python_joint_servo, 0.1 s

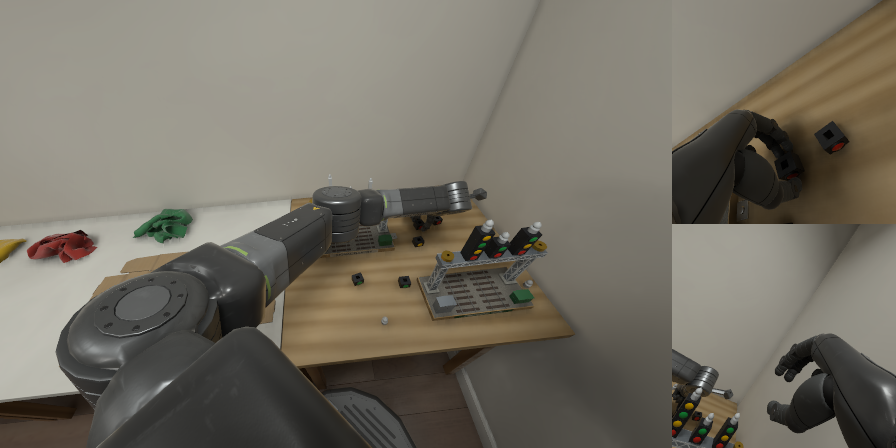R joints 48 20 4 137 57 -88 11, 435 -133 406, 54 49 -68, 55 41 73, 31, tips 14 23 124, 24 70 125, 6 70 125, -10 40 66, -22 39 59. L joints 74 13 -80 49 34 -83 95, 664 199 20, 0 1 -100, -58 -82 -1, 33, tips 15 -22 125, 24 -71 125, 6 -69 125, -10 -40 66, -22 -39 60. Torso joints 259. Base. Head 40 43. Camera 91 53 588, 51 47 -72, 64 -77 -5
right.servo_j([0.829, 0.346, 0.077, 2.382, 0.998, -1.540, 0.189])
right.gripper.move(0.031)
right.move_thumb(0.014, 0.023, 0.124)
right.move_index(0.024, 0.070, 0.125)
right.move_middle(0.006, 0.070, 0.125)
right.move_ring(-0.010, 0.040, 0.066)
right.move_little(-0.022, 0.039, 0.059)
left.servo_j([1.291, 0.229, -1.395, 0.849, 0.596, -1.447, 1.662])
left.gripper.move(0.033)
left.move_thumb(0.015, -0.022, 0.125)
left.move_index(0.024, -0.071, 0.125)
left.move_middle(0.006, -0.069, 0.125)
left.move_ring(-0.010, -0.040, 0.066)
left.move_little(-0.022, -0.039, 0.060)
torso.move(0.259)
base.move(0.000, 0.000, 0.000)
head.move(0.700, 0.757)

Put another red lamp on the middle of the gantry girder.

right.gripper.move(0.032)
right.move_thumb(0.015, 0.023, 0.124)
right.move_little(-0.021, 0.039, 0.059)
left.servo_j([1.289, 0.229, -1.395, 0.851, 0.595, -1.447, 1.664])
left.gripper.move(0.025)
left.move_thumb(0.015, -0.027, 0.125)
left.move_index(0.024, -0.067, 0.125)
left.move_middle(0.006, -0.064, 0.125)
left.move_little(-0.021, -0.039, 0.060)
head.move(0.697, 0.757)
